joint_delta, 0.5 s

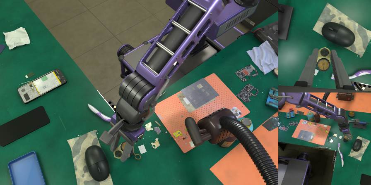R joints -53 55 -38 80 -142 -38 -1, 611 304 62, 33 4 -94, 13 -99 0, 30. Torso joints 46. Camera 695 508 738, -31 -41 -86, -79 62 -1

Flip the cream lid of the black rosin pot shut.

R476438572678561834419470
